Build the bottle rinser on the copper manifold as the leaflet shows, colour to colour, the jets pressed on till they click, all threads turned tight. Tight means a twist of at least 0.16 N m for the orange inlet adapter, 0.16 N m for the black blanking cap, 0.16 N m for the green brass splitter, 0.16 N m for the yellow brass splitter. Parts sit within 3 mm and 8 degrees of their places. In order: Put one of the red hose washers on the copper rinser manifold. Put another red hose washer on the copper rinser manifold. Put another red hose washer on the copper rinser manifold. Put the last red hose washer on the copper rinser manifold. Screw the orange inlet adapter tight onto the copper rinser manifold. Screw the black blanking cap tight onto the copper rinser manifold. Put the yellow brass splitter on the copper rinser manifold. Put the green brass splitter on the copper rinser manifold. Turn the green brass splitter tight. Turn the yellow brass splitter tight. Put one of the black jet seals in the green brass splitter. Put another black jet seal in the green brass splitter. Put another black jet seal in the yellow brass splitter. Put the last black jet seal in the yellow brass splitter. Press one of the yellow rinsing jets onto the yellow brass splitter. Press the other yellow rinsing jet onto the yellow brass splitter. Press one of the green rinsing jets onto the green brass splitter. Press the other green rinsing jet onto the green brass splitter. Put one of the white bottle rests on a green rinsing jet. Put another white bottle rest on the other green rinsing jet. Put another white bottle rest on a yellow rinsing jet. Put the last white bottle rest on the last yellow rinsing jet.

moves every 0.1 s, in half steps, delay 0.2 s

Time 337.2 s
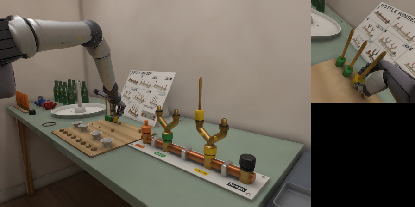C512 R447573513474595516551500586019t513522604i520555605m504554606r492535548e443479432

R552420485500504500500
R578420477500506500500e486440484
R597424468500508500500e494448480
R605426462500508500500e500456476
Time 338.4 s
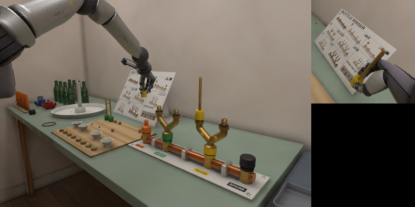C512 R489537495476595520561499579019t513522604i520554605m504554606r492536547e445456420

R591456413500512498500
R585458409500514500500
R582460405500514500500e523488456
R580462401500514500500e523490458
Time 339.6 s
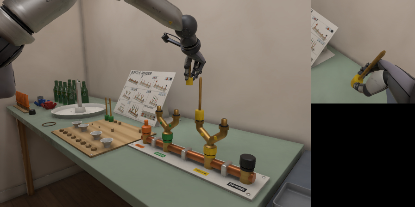C512 R533518442482595525579498562019t512522604i520554605m506554606r492536547e459450393

R536498373500510498500
R530506372498510500500
R524516372500510500500
R518526372500510500500
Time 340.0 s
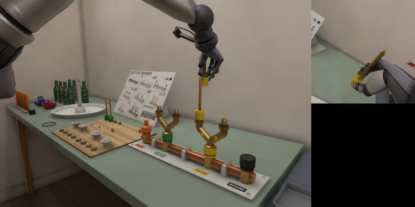C512 R542517420485595526583498556019t512522604i520554605m506554606r492536547e462450383

R512540380500508500500
R506556392500506500500
R501564418498506500500
R497560452
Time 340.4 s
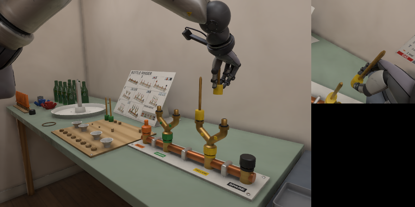C512 R546522397486595527586498551019t512522604i520554605m506554606r492536547e464453370

R496544480t502521493
R496522494
hold
hold
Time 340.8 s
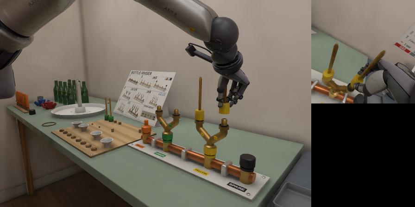C512 R546532386487595527587498549019t512522604i520554605m506554606r492536547e467458363

R498498502
R498498502
hold
R498498500502500498500
R500500500504500498500e502504496
R502506502508502496500e504510492
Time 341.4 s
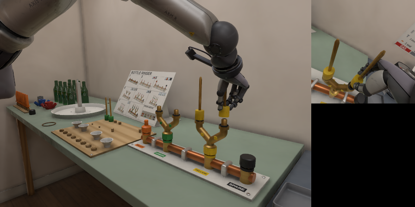C512 R546534386487595527587498549019t513522604i520554605m506554606r492536547e467458363

R500518502
R500526502504500498500
R498526502t503521493
R498522500
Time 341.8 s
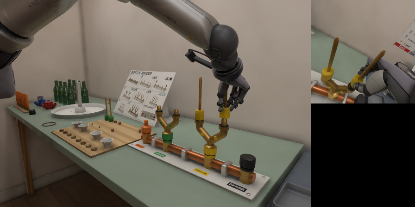C512 R547535386488595530587495548019t513522604i520554605m506554606r492536547e467460362

R496520502
R496520502
R496522504t502523492i498489496m499488494
R496528504t502526491i498487496m499487494
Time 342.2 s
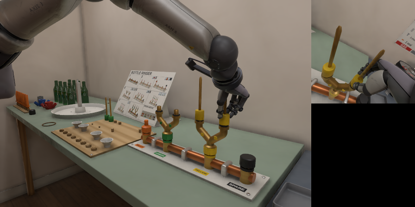C512 R547539386489594531587495549019t514522604i520554605m506554606r492536547e468462361

Rt502528489i497486495m499485494
Rt502530488m499485494
hold
hold
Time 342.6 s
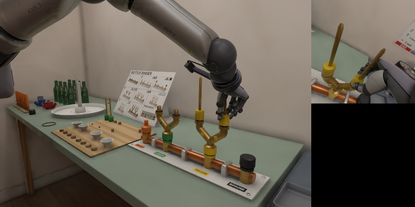C512 R546540386490594531587493548019t514522604i520554605m506553605r492536547e469464360

R498512502
R498502500
R498494500
R498490500
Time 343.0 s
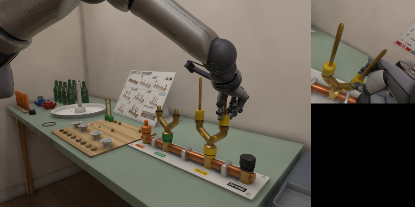C512 R546540386489594531587494549019t514522604i520554605m505554605r492536547e469464360

R498490500
Rt502523492i499489497m499488495
Rt502524491i499488496m499487494
Rt503527489i498487495m500486493
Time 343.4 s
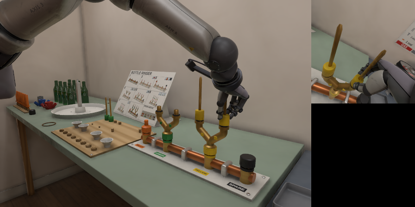C512 R546540386488594531587495549019t513522604i520554605m505553606r492536547e468463361

Rt503530487i498486495m500485492
Rt502523492i498490497m500488495
Rt500508498i500497499m499496498
Rt500499500i500501500m499501500
Rt500498500i500502500m500502500
Rt500497500i500504500m500503500
Rt500497500i500505500m500504500
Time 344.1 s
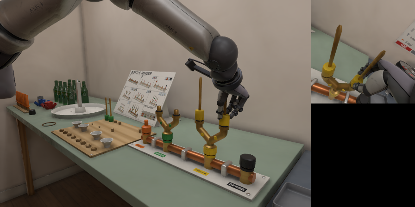C512 R547539386489594531587495549021t513521605i521554605m504554606r492536547e468462360

Rt500493500i500508500m500510500r500499504
Rt500495500m501508500
Rt500497500r500499504
Ri499502500r500499504
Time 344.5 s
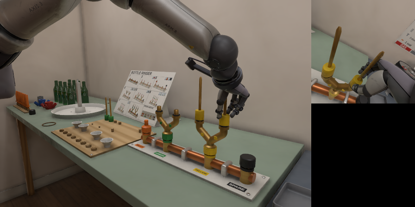C512 R547539386489594531587495549030t513517605i521560605m504559606r492536548e468462360

Rr500499504
hold
hold
R502486494r500500501
